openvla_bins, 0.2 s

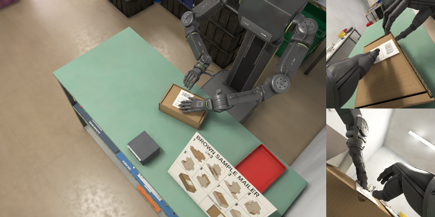R 142 -112 1401, -48 88 4, -21 -8 -97, 26, tips 12 20 105, 17 59 106, 3 59 105, -11 59 102, -23 61 92. L 176 1 1392, 2 36 93, 97 23 -11, 25, tips 47 -87 63, 23 -121 81, 4 -129 85, -15 -121 82, -34 -104 70. Base. Camera 2084, 4 -48 -88

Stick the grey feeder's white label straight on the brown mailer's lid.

125 116 135 138 128 118 110 128 123 128 128 132 128 128 132 128 128 133 128 128 132 128 128 128 128 128 128 128 69 128 128 128 128 128 128 128 128 128 128 128 128 128 128 128 128 128 128
